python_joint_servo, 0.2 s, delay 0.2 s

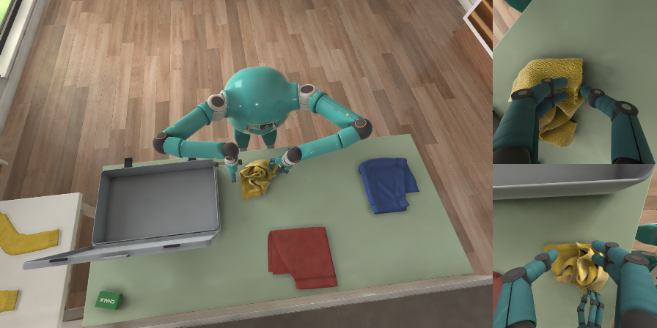R joints 117 80 -63 127 109 -96 -103, 405 -188 138, 0 0 -100, -100 1 0, 50, tips 0 -34 145, 12 33 146, -12 33 146. L joints 133 61 -101 126 -71 56 140, 368 46 34, -15 -23 -96, 53 80 -28, 18, tips 0 17 143, 12 -19 145, -12 -18 145. Torso joints 341. Base. Camera 876 -189 1269, -41 6 -91, 13 99 0
right.servo_j([2.039, 1.390, -1.098, 2.214, 1.897, -1.672, -1.805])
right.gripper.move(0.050)
right.move_thumb(0.000, -0.034, 0.145)
right.move_index(0.012, 0.033, 0.146)
right.move_middle(-0.012, 0.033, 0.146)
left.servo_j([2.326, 1.072, -1.759, 2.195, -1.231, 0.971, 2.439])
left.gripper.move(0.018)
left.move_thumb(0.000, 0.017, 0.143)
left.move_index(0.012, -0.019, 0.145)
left.move_middle(-0.012, -0.018, 0.145)
torso.move(0.341)
base.move(0.000, 0.000, 0.000)

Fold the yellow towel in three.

right.gripper.move(0.051)
right.move_thumb(0.000, -0.035, 0.145)
right.move_index(0.012, 0.032, 0.146)
right.move_middle(-0.012, 0.034, 0.147)
left.servo_j([2.346, 1.043, -1.761, 2.198, -1.246, 0.981, 2.481])
left.gripper.move(0.000)
left.move_thumb(0.000, -0.006, 0.133)
left.move_index(0.012, 0.002, 0.138)
left.move_middle(-0.012, 0.001, 0.138)
